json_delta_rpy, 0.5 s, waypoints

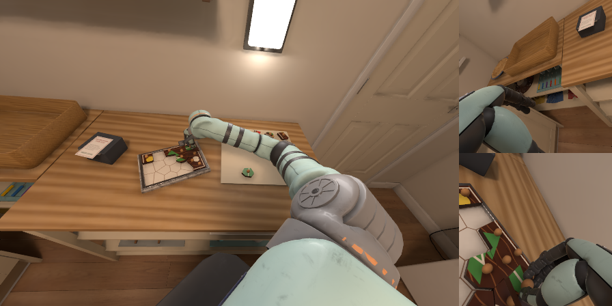R 566 -284 89, 0 0 -100, 99 -15 0, 7, tips 12 29 104, 20 49 105, 5 47 105. L 375 417 302, 0 0 -100, -100 0 0, 81, tips 13 10 103, 18 -89 104, 3 -90 105. Base. Head -42 42. Camera 125 -56 578, 46 -50 -73, -67 -74 9

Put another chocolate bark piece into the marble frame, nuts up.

{"right": {"position": {"x": -31.7, "y": 51.1, "z": -13.8}, "rotation": {"roll": 0.2, "pitch": -0.2, "yaw": -15.1}, "grip": 0.00, "thumb": {"thumb_x": -0.6, "thumb_y": 6.9, "thumb_z": -2.0}, "index": {"index_x": -0.8, "index_y": -4.2, "index_z": -1.3}, "middle": {"middle_x": -0.1, "middle_y": -4.9, "middle_z": -2.1}}, "left": {"position": {"x": 0.0, "y": 0.4, "z": -0.2}}, "base": {"forward": 0.1, "left": 0.2, "turn_left": 0.0}, "head": {"pan": 0.1, "tilt": 0.0}}
